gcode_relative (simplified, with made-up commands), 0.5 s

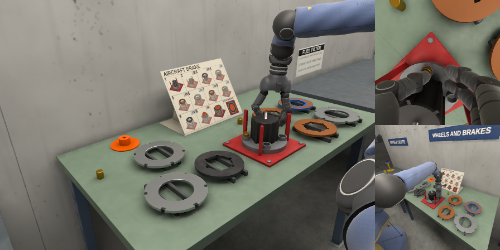R 327 -752 72, 8 7 -99, -96 -26 -10, 26, tips 0 -25 176, 15 23 178, -15 24 178. Base. Camera 244 291 513, 34 -85 -41, -94 -35 -4

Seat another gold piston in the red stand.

G91 G1 X1.2 Y-0.6 Z15.1 A0.1 B-0.2 C0.3 S21.2
M100 (thumb) 0.0 1.0 0.3
